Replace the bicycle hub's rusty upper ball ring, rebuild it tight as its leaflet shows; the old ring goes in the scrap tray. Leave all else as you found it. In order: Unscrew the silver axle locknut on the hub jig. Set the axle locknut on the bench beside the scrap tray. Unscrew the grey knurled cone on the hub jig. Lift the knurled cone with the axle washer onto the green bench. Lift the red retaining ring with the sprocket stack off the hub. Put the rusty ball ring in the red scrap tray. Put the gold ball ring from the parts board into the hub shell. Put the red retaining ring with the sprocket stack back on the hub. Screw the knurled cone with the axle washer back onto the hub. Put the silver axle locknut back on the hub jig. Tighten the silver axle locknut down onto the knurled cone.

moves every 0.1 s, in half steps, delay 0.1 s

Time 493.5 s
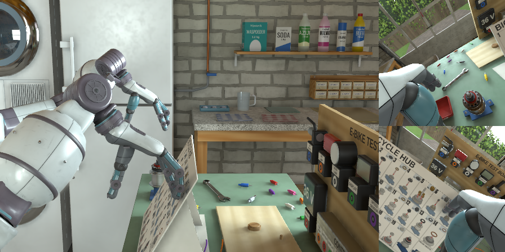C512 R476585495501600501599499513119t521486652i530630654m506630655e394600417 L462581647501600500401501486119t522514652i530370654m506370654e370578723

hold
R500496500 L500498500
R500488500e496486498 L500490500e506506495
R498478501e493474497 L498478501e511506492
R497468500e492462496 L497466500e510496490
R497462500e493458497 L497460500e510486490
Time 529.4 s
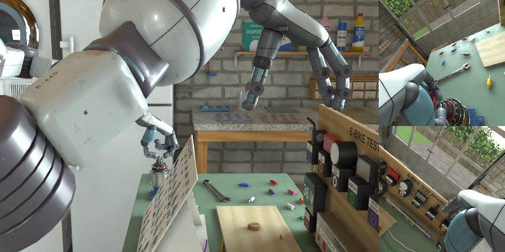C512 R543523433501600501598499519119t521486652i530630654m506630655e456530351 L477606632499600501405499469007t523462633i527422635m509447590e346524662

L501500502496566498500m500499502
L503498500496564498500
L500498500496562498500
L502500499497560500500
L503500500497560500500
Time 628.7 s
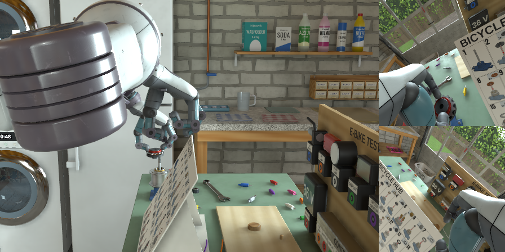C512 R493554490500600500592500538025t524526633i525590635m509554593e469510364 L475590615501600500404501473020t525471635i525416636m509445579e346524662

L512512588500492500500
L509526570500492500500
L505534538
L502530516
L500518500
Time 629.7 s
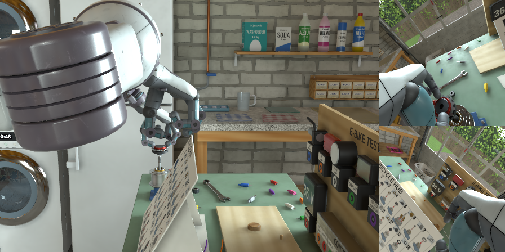C512 R493554490500600500592500538025t524526633i525590635m509554593e469510364 L477596633501600500405501468020t525471635i525416636m509445579e343523662

L498504501
L500508500
L500510500
L500510500
L500510500
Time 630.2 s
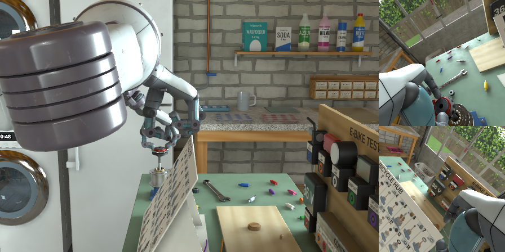C512 R493554490500600500592500538025t524526633i525590635m509554593e469510364 L477598633500600500405501468021t523471634i525416637m509444578e343524662

L500514500
L501514502
L501510502
L500508500
L500510500
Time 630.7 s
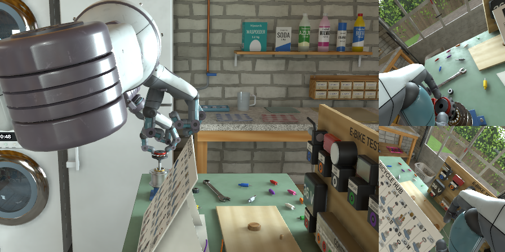C512 R493554490500600500592500538025t524526633i525590635m509554593e469510364 L477601633500600500405500468021t523471634i525416637m509444578e344524662

L501510502
L501510502
L501510502
L501512502
L501512502
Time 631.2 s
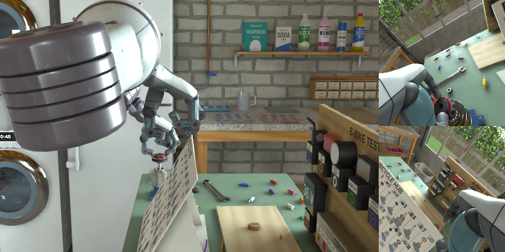C512 R493554490500600500592500538025t524526633i525590635m509554593e469510364 L477604633500600500405500468021t523471634i525416637m509444578e345525662

L501512502
L501510502
L501510502
L501510502
L501512502
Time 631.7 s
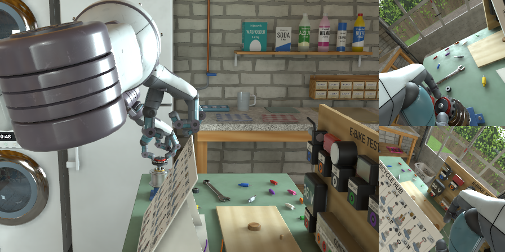C512 R493554490500600500592500538025t524526633i525590635m509554593e469510364 L477607633500600500405500468021t523471634i525416637m509444578e345526662

L501512502
L501512502
L501512502
L500500500
hold
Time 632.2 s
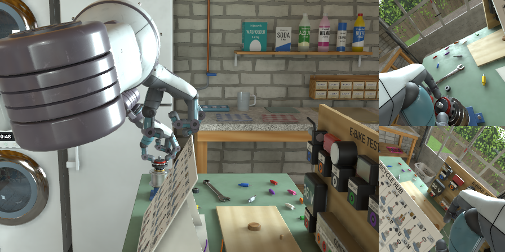C512 R493554490500600500592500538025t524526633i525590635m509554593e469510364 L476609633501600501405501468021t523471634i525416637m509444578e345527662

hold
L501500502
hold
hold
L506502501500516500500
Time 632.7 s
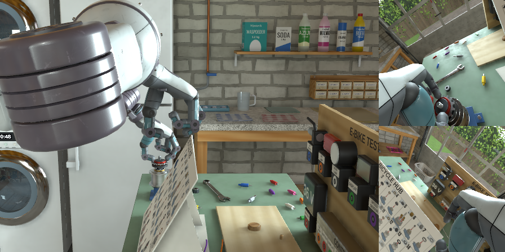C512 R493554490500600500592500538025t524526633i525590635m509554593e469510364 L477609633501600500405501468021t523471634i525416637m509444578e345527662

L507504500500532500500
L507504503500540500500
L504504505498542501500
L502504506498542501500
L501504504500542500500
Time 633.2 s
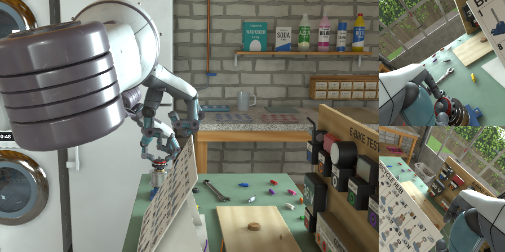C512 R493554490500600500592500538025t524526633i525590635m509554593e469510364 L477609633500600501400500501021t524471634i525416637m509444578e344525662

L498504504499540498500
L497504502497542500500
L496504501498542501500
L496504498500536500500
L498504497500510500500
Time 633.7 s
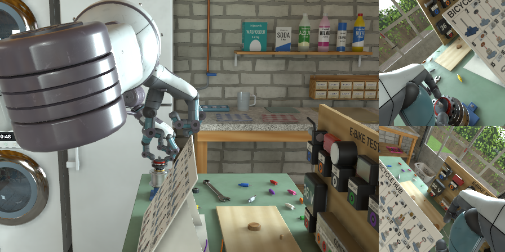C512 R493554490500600500592500538025t524526633i525590635m509554593e469510364 L477609633501600501405501532021t524471634i525416637m509444578e344525662

L498504497498480501500
L500504497500462503500
L503502498501458502500
L503498498500458500500
L504496499500458500500
